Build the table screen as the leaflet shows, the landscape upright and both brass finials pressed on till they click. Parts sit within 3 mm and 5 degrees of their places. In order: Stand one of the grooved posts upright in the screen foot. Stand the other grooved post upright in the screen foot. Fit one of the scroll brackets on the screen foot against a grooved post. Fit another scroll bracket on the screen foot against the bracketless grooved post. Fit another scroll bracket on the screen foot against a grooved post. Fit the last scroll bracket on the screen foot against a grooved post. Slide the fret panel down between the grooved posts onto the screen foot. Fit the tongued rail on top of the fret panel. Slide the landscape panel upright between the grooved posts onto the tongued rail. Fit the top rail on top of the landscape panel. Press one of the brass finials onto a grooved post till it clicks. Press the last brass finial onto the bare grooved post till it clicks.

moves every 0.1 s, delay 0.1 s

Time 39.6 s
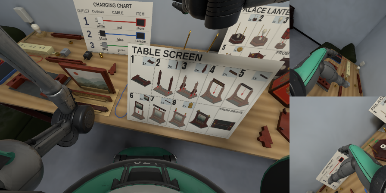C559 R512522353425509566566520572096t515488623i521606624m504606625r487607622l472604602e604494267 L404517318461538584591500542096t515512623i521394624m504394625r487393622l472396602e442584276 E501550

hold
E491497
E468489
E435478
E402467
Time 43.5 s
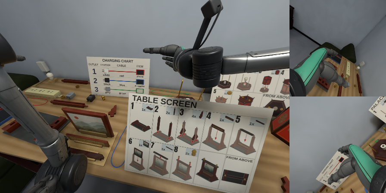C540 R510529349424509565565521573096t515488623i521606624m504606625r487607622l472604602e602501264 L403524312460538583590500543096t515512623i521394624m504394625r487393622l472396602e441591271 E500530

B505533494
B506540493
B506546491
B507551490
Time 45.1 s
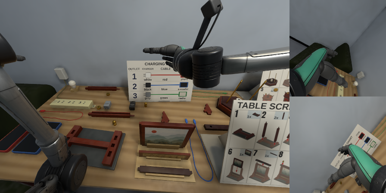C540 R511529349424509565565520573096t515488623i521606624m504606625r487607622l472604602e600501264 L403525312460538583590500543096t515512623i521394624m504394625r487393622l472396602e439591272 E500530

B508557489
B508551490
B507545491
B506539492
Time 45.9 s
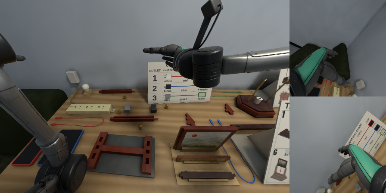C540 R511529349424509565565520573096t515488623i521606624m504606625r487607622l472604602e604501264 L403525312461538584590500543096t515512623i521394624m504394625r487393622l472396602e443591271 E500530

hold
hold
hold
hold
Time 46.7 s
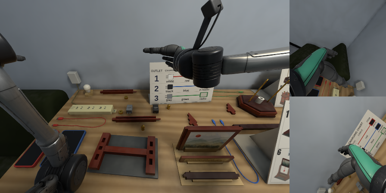C540 R511529349424509565565520573096t515488623i521606624m504606625r487607622l472604602e603501264 L403524312460538583590500543096t515512623i521394624m504394625r487393622l472396602e442591271 E500530

hold
L498497501501499501500
L494493503503497504500
L490487505506496508500
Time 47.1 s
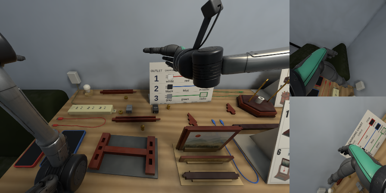C540 R511529349424509565565520573096t515488623i521606624m504606625r487607622l472604602e603501264 L402524313459537583590500544096t515512623i521394624m504394625r487393622l472396602e441591271 E500530

L487481507509494511500e481503495
L485475510512493515500e475502493
L485469513515494519500e471502490
L487464517517497523500e467501488
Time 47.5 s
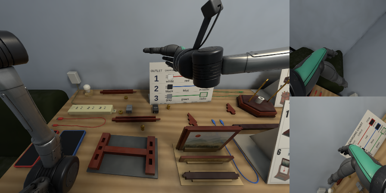C540 R511529349424509565565520573096t515488623i521606624m504606625r487607622l472604602e603501264 L395512317445511583584512554096t515512623i521394624m504394625r487393622l472396602e431592269 E500530

L491462521518500526500e462499486
L497462525518504528500e459497483
L504465530517509530500e457494480
L510471534514515531500e456491477
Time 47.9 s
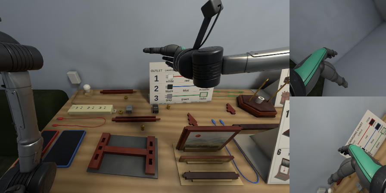C540 R511529349424509565565520573096t515488623i521606624m504606625r487607622l472604602e603501264 L393496326450474583578527556096t515512623i521394624m504394625r487393622l472396602e414590262 E500530

L516482538510521531500e456488475
L519496542504526529500e457485472
L522513543496530526500e460483470
L522529542489532522500e463481469
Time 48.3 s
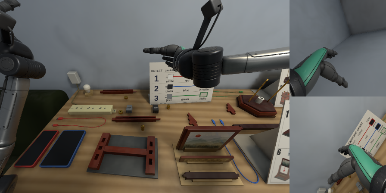C540 R511529349424509565565521573096t515488623i521606624m504606625r487607622l472604602e603501264 L401490344494452588575556535096t515512623i521394624m504394625r487393622l472396602e397584252 E500530

L520543538482532518500e467479469
L517552533477531514500e470476471
L512558526474529510500e473473474
L506562519471526507500e476472477
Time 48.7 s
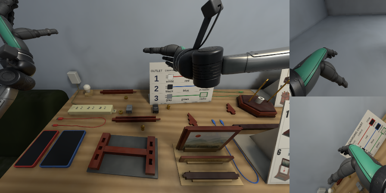C540 R511529349424509565565520573096t515488623i521606624m504606625r487607622l472604602e603501264 L411510359544481587564575484096t515512623i521394624m504394625r487393622l472396602e385575240 E500530

L501561512469522504500e479471480
L497558505470518502500e482471483
L495551500472514500500e485471486
L493544496474510500500e488474489
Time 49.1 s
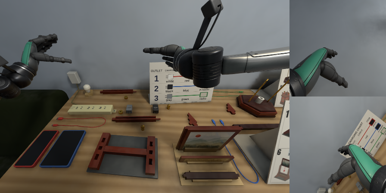C540 R511529349424509565565520573096t515488623i521606624m504606625r487607622l472604602e603501264 L412537363569517570549560437096t515512623i521394624m504394625r487393622l472396602e378564233 E500530

L492536495477506500500e491478493
L492528495482504500500e493482495
L494519496487503500500e495486497
L497510497492502500500
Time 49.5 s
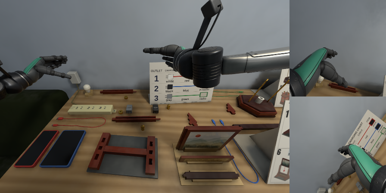C540 R511529349424509565565520573096t515488623i521606624m504606625r487607622l472604602e603501264 L409552360575536555543537418096t515512623i521394624m504394625r487393622l472396602e375557231 E500530

L499503498
hold
L500500500
hold
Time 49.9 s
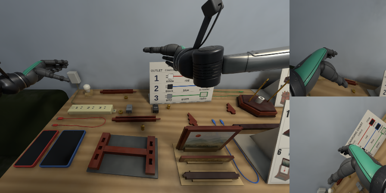C540 R511528349424509565565520573096t515488623i521606624m504606625r487607622l472604602e603501264 L408554359576538552542533415096t515512623i521394624m504394625r487393622l472396602e374556230 E500530

hold
Lr500501500
Li501500500m501500500r500518501l500506503
Li502500500r501548490l503533507
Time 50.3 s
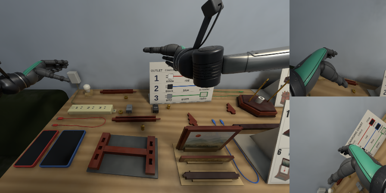C540 R511529349424509565565520573096t515488623i521606624m504606625r487607622l472604602e603501264 L408554360576538552542533415096t515512623i521394624m504394625r488397622l472397603e374556230 E500530

Li502500500m502500500r502563461l507560489
Lr502545449l507557460
Lr501519459l502531454
Li501500500r501503483l500506469
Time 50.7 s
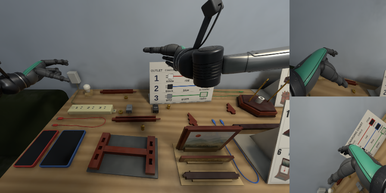C540 R511529349424509565565520573096t515488623i521606624m504606625r487607622l472604602e603501264 L408554360576538553542533415096t515512623i523394624m506394625r490460572l478462567e374556230 E500530

Lr501500497l501499489
Lt500498501i500505501m500502500r500499495l501499496
R500497500498499502500 L504503503499500503500t500493501i500511501m500508500
R500494499494498505500 L509508508498500507500t500489501i500514501m500512500
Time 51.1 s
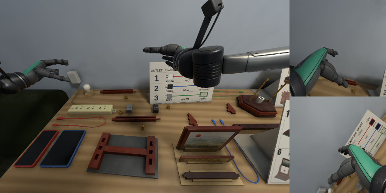C540 R511528349424509564565522573096t515488623i521606624m504606625r487607622l472604602e604501264 L409555360575540552541533415096t515510624i524400625m506396625r490460567l479461560e374555231 E500530

R501491499491498509500 L514513513496500512500t500488501i500512500m500512500r500500499e501493516
R501489499488497512500 L518517517495500516500t500488500i500511500m500512500e505503522
R500488499486496512500 L520519519495499518500t500488500i500511500m500512500e509511525
R500488499486496512500 L520520520495499518500t500488500i500511500m500512500e512515527
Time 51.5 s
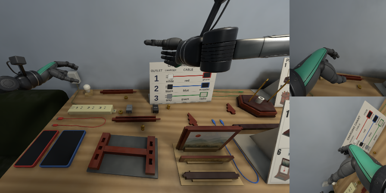C540 R511524348420507560556544570096t515488623i521606624m504606625r487607622l472604602e606501260 L416563367565558549533536413066t515494624i524416626m506412625r490460566l479461560e376556240 E500530

R500487499487496513500 L520520520495499518500t500488500i500504500m500512500
R500487499487496513500e508508496 L521520520495500518500t500491500i500505500m500505500
R500487499486496512500e507509498 L521519520495500518500t500497500m500505500
R501488499486496512500e505506498 L521520520494499519500t500498500
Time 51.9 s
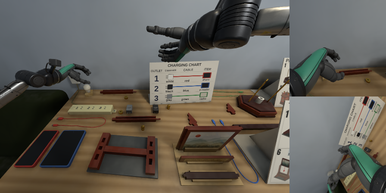C540 R510518348416503554542567561096t515488623i521606624m504606625r487607622l472604602e609503258 L424572375547577543524536410046t515483624i524423626m506422625r490460566l479461560e383562253 E500530

R500487499487496513500e504502497 L521520520495499519500t500496499i500502499m500504499l500500499
R500487498487496513500 L522520519495500518500t500499500i500501500m500501500l500501500
R500488498486496513500 L522521519495500518500
R500488498486496513500 L522521520495500518500t500501500
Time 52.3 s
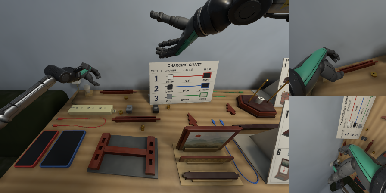C540 R510513347413497550524584548096t515488623i521606624m504606625r487607622l472604602e610504258 L433582384524590537514534407042t515482624i524425625m506425625r490460566l478461560e393565266 E500530

R500489499487496513500 L522521520495500518500
R500490499487496513500 L523522520495500518500
R500490498487496513500 L523522520495499518500
R500489498487497513500 L523522520495499518500
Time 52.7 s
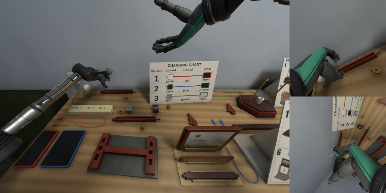C540 R510508347412490546505595530096t515488623i521606624m504606625r487607622l472604602e611508260 L441591392499596529506529405042t515482624i524425626m506425625r490460566l478461560e407565278 E500530

R500490498487497513500 L523522520495500518500
R500491498487497513500 L522522519495500518500
R500491498487497513500 L518519516496500515500
R500490498487498513500 L514514511497500511500
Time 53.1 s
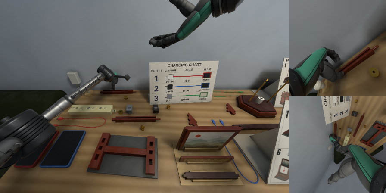C540 R510503346413481546482598508096t515488623i521606624m504606625r487607622l472604602e611511261 L450600401473594521499522402042t515482624i524425626m506425625r490460566l478461560e425562288 E500530

R499491497487498513500 L508509507498500506500
R498492497487498513500 L504505503499500503500
R499493497488498512500 L501502501
R499494498490499510500
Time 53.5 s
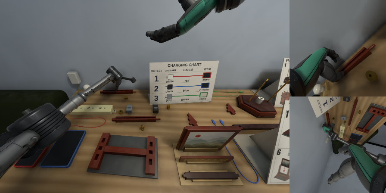C540 R510500345416475548466594491096t515488623i521606624m504606625r487607622l472604602e612514263 L451602402469593520498520402042t515482624i524425626m506425625r490460566l478461560e432561290 E500530

R500496499493499507500 L501500500
R500497499495499505500 L501500500
hold
hold
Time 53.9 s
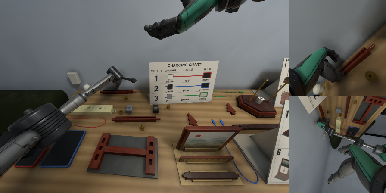C540 R510499345418472550459590483096t515488623i521606624m504606625r487607622l472604602e612515263 L451602402469593520498520402042t515482624i524425626m506425625r490460566l478461560e432561290 E500530

L499506500501501501500
L499514500
L498521500
L498523501
